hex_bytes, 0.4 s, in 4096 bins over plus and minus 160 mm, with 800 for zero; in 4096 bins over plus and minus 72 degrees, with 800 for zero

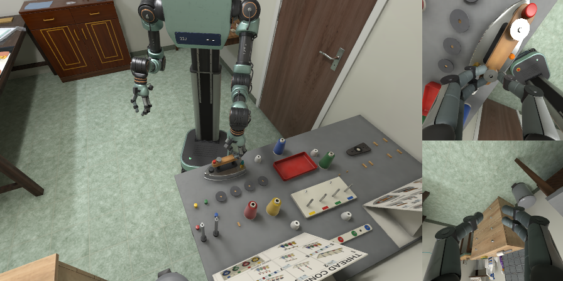R -376 754 851, -15 91 -38, 88 -5 -48, 32, tips 0 -25 145, 12 24 147, -12 24 147. L 106 805 612, 0 100 0, -74 0 67, 15, tips 0 16 145, 12 -18 146, -12 -16 146. Base. Camera 942, 0 76 65, 100 0 0

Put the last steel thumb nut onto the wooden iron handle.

800800800800800800BE78008008008008008008008008007FE7FB7C9800800800D57800906865800711849800720845800800800
